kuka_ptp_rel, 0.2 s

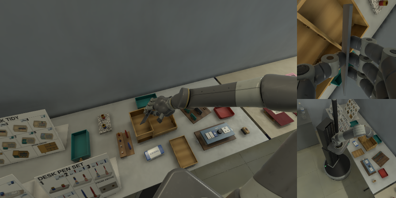R joints 9 36 60 128 1 14 -69, 332 440 211, -12 59 -80, -14 79 60, 0, tips 0 -11 174, 30 10 178, 0 10 178, -30 10 178. Torso joints 776. Base. Head 38 53. Camera -1 202 877, 47 37 -80, 61 -79 0

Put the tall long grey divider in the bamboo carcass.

PTP_REL {A1 -9.80, A2 -7.17, A3 -7.59, A4 0.01, A5 -0.79, A6 -0.74, A7 13.29}
SET_middle({middle_x 0.0, middle_y -1.1, middle_z -0.9})
